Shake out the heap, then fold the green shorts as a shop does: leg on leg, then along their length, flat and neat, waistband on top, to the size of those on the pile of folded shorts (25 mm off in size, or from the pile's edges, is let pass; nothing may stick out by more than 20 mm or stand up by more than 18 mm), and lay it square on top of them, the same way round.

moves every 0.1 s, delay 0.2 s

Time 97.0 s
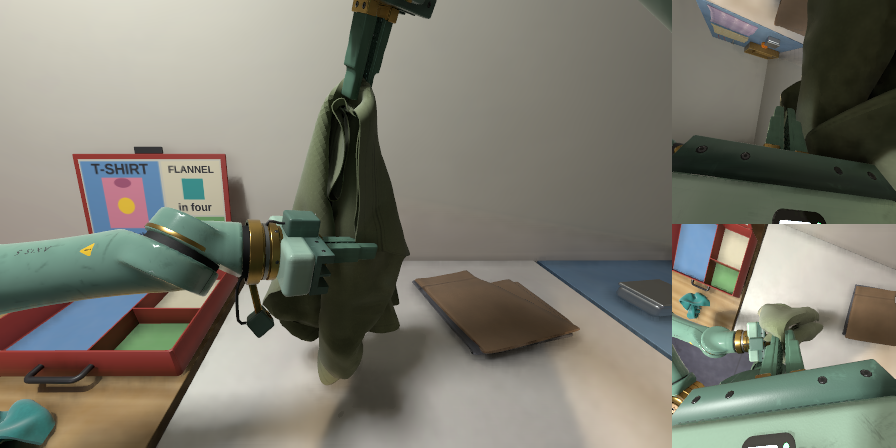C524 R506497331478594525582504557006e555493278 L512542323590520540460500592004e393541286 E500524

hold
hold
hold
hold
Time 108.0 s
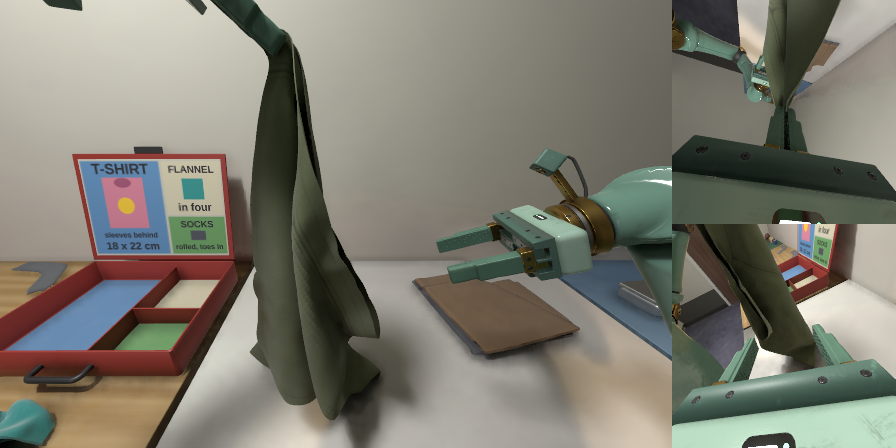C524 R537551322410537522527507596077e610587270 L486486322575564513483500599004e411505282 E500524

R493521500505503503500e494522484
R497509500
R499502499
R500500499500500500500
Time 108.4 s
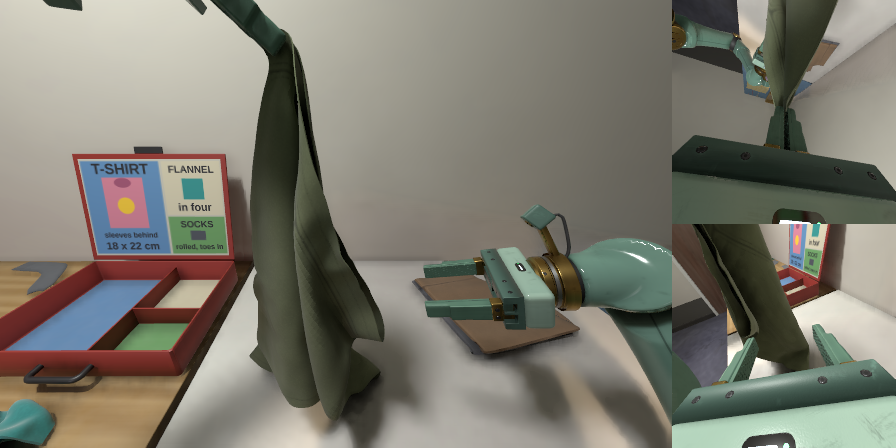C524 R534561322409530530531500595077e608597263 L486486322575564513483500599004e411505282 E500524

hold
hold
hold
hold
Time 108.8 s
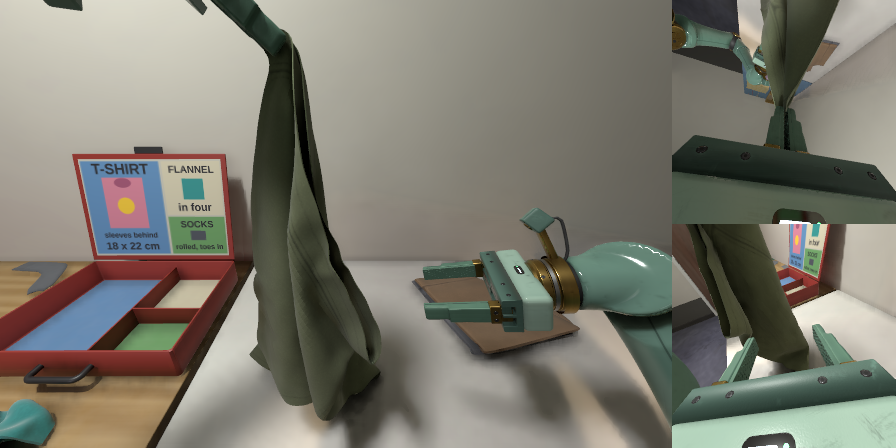C524 R534561322409530530531500595077e608597263 L487486322575564513483500599004e411505282 E500524

hold
hold
hold
hold
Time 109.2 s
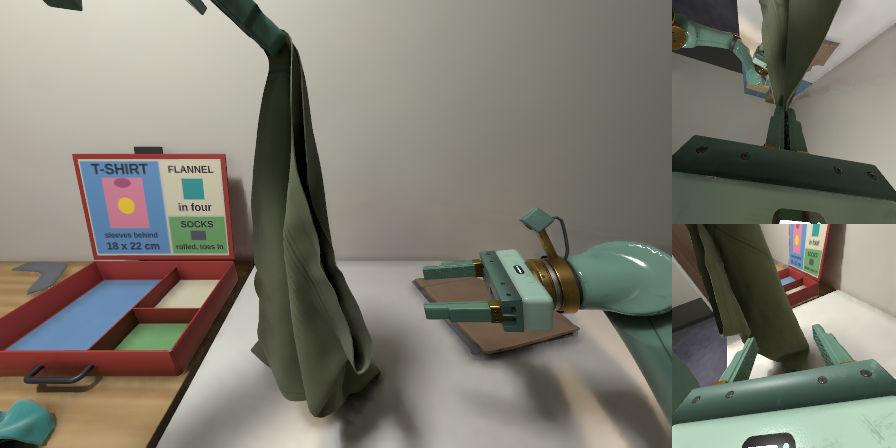C524 R534561322409530530531501595077e608597263 L486486322576564513483500599004e411505282 E500524

hold
hold
hold
hold
hold
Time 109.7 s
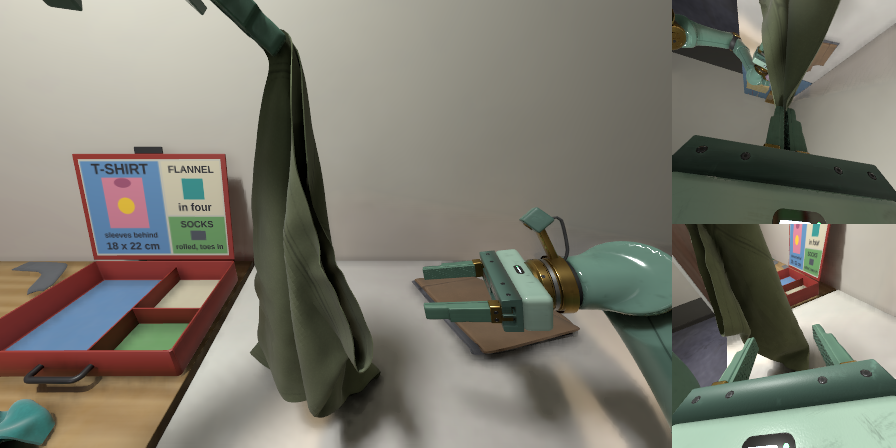C524 R534561322409530530531501595077e608597263 L486486322576564513483500599004e411505282 E500524

hold
hold
hold
hold
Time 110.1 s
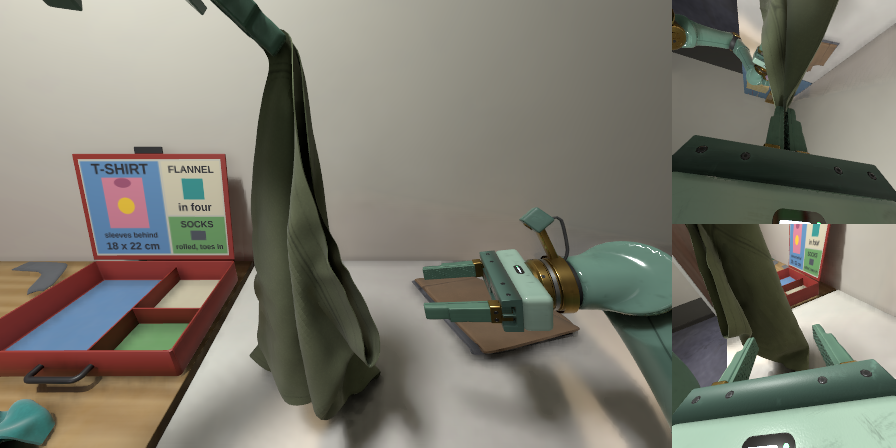C524 R534561322409530530531501595077e608597263 L486486322576564513483500599004e411505282 E500524

hold
hold
hold
hold
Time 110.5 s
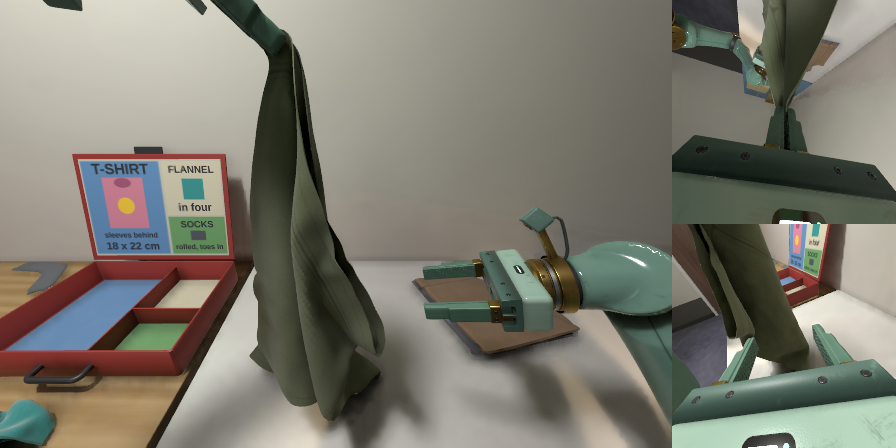C524 R534561322409530530531501595077e608597263 L486486322576564513483500599004e411505282 E500524

hold
hold
hold
hold
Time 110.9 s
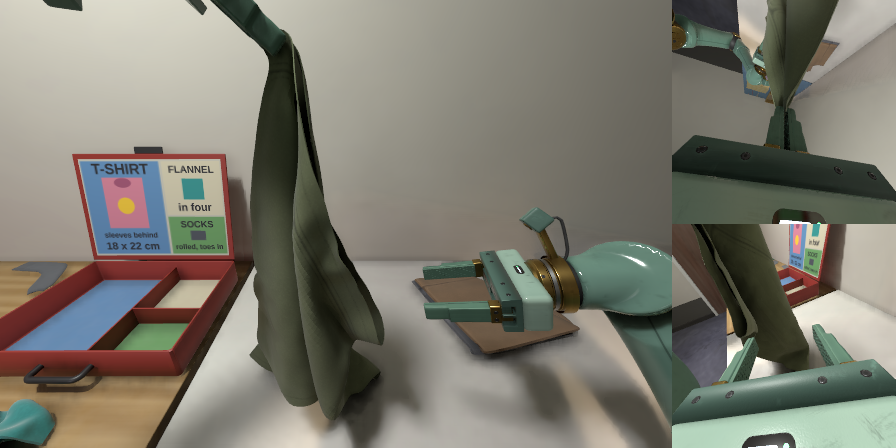C524 R534561322409530530531501595077e608597263 L486486322576564513483500599004e411505282 E500524

hold
hold
hold
hold
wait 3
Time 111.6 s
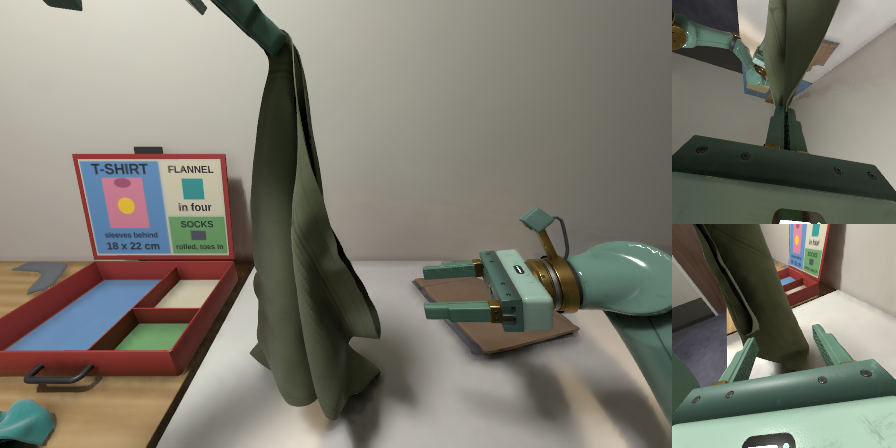C524 R534561322409530530531501595077e608597263 L486486322576564513483500599004e411505282 E500524

hold
hold
hold
hold
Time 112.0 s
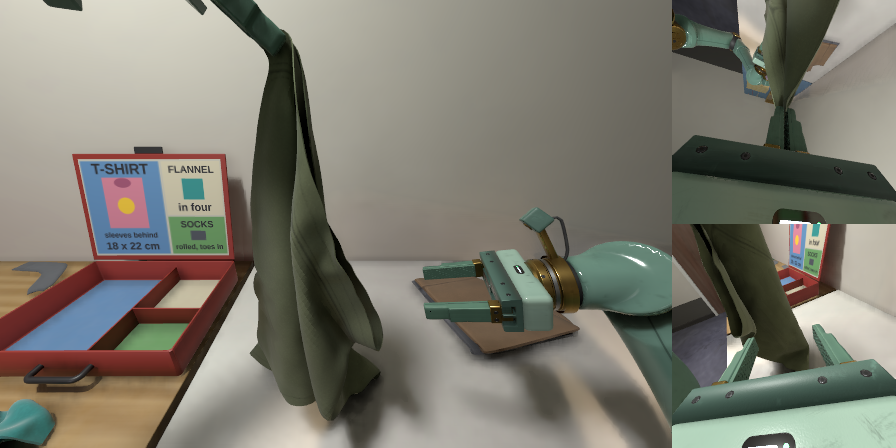C524 R534561322409530530531501595077e608597263 L486486322576564513483500599004e411505282 E500524

hold
hold
hold
hold
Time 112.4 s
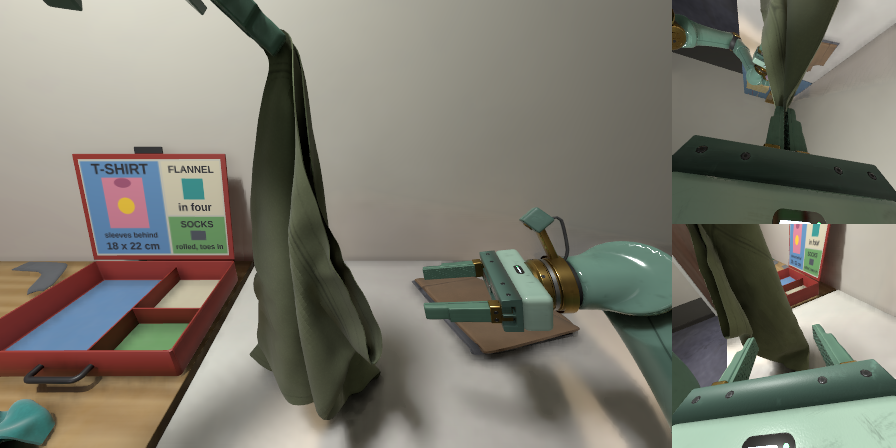C524 R534561322409530530531501595077e608597263 L486486322576564513483500599004e411505282 E500524

hold
hold
hold
hold
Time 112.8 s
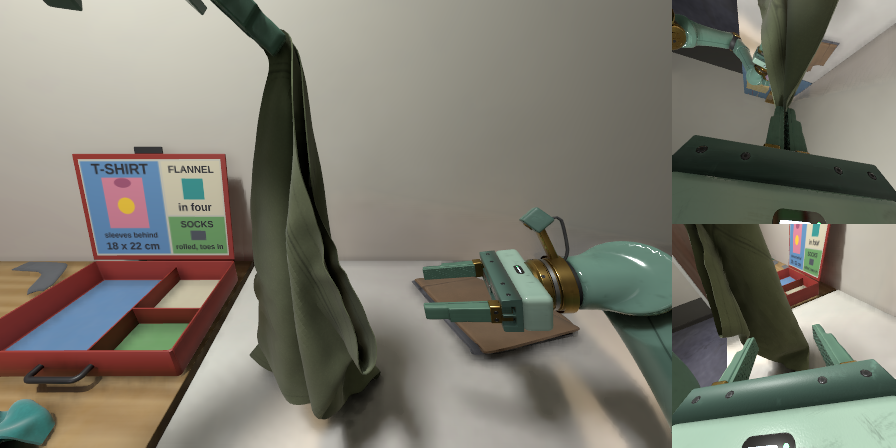C524 R534561322409530530531501595077e608597263 L486486322576564513483500599004e411505282 E500524

hold
hold
hold
hold
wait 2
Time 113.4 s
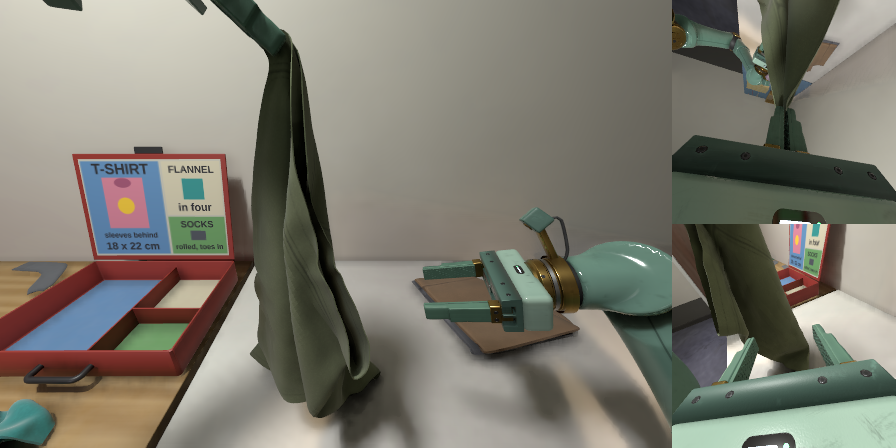C524 R534561322409530530531501595077e608597263 L486486322576564513483500599004e411505282 E500524

hold
hold
hold
hold
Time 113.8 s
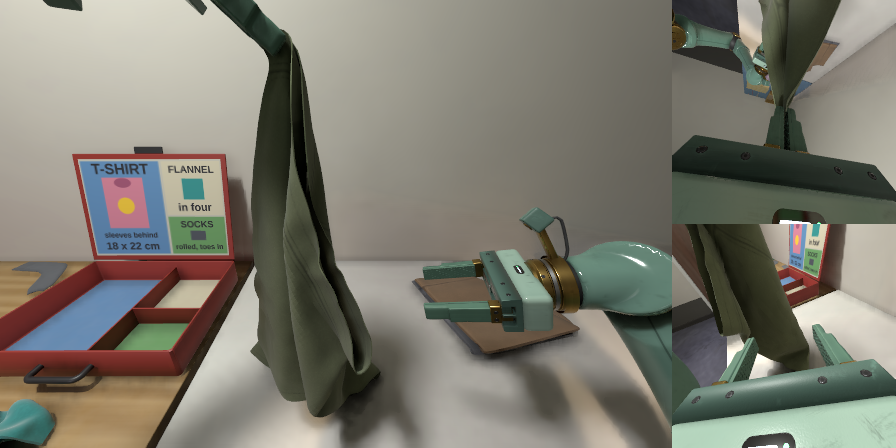C524 R534561322409530530531501595077e608597263 L486486322576564513483500599004e411505282 E500524

hold
hold
hold
hold
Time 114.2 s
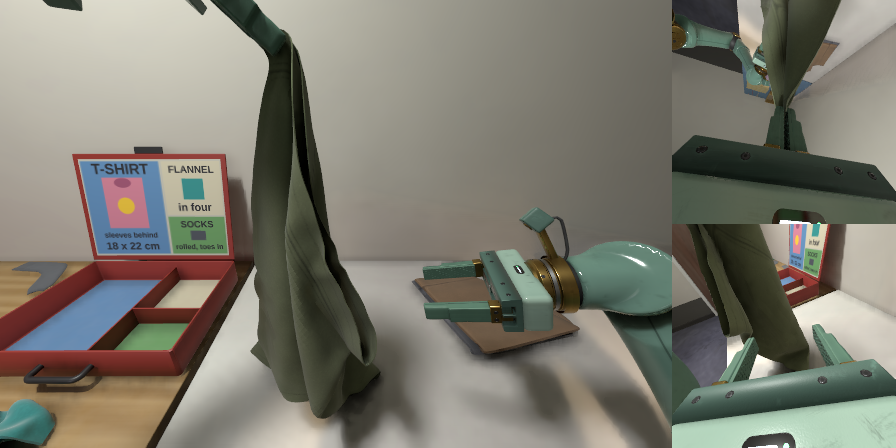C524 R534561322409530530531501595077e608597263 L486486322576564513483500599004e411505282 E500524

hold
hold
hold
hold
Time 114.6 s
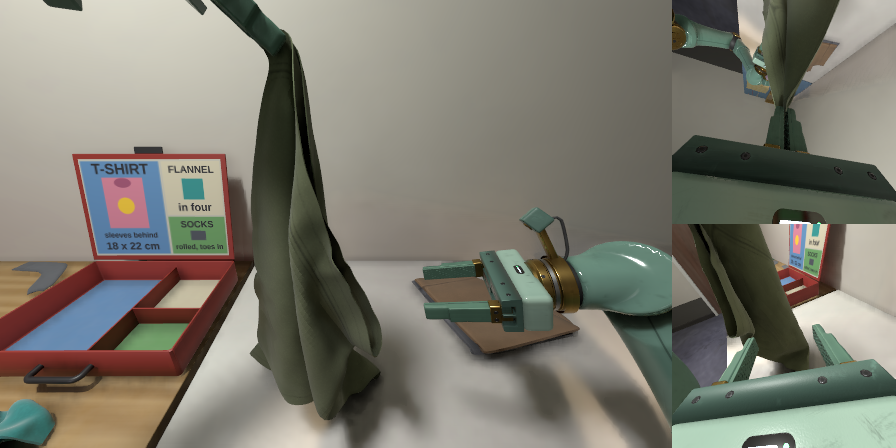C524 R534561322409530530531501595077e608597263 L486486322576564513483500599004e411505282 E500524

hold
hold
hold
hold
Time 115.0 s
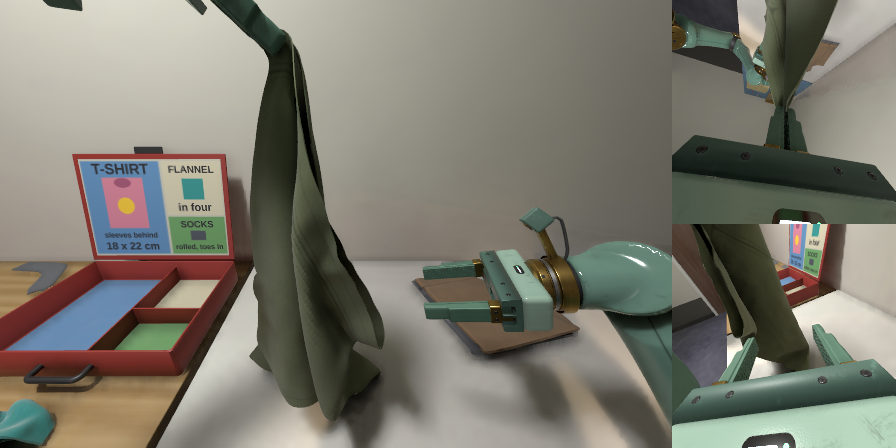C524 R534561322409530530531501595077e608597263 L486486322576564513483500599004e411505282 E500524

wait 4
R498498493500500498500
R496496485499501496504
R493496478498501494500
R489497474497501493503
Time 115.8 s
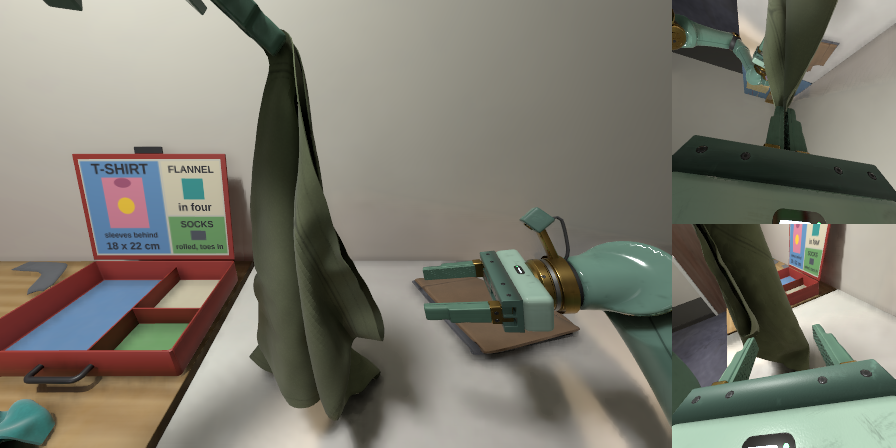C524 R533561320410532530531500595077e609596263 L486486322575564513483500599004e411505282 E500524

R486498475498502493500
R483500478498502493500
R479502481498503494500e493493515
R477503484498504495500
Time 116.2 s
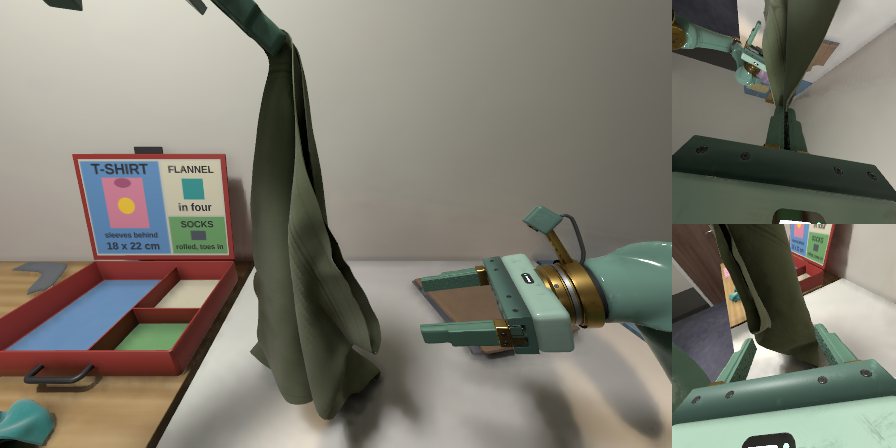C524 R528560310415542531534500594083e611592266 L487486322576564513483500599004e411505282 E500524

R480503488499503496500
R485503492499502498500
R492502496
hold
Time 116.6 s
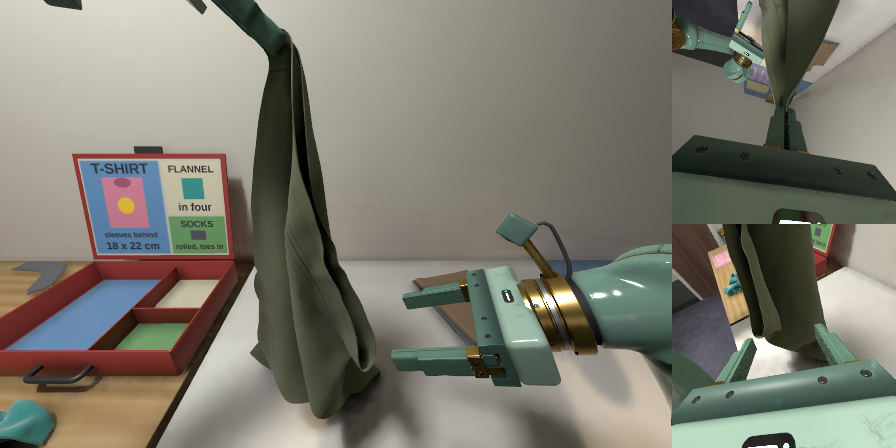C524 R519561304420549534539500592083e607589272 L486486321576564513483500599004e411505282 E500524

hold
hold
hold
hold
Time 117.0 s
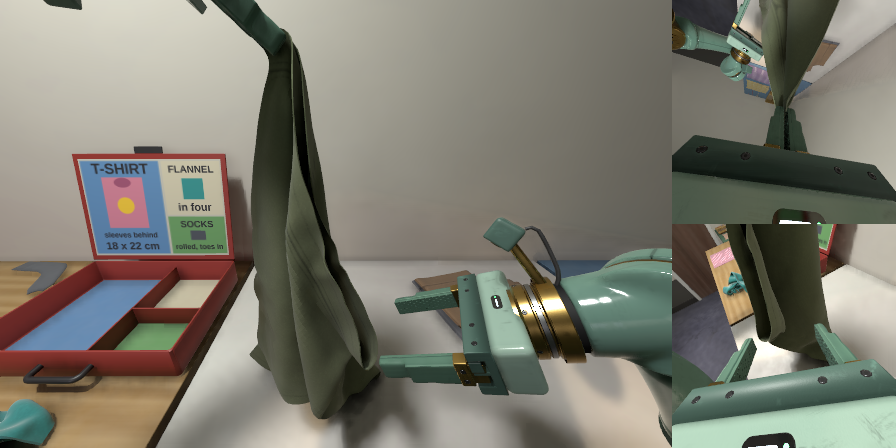C524 R518561304420549534539501592083e606590272 L487486321575564513483500599004e411505282 E500524

hold
hold
hold
hold
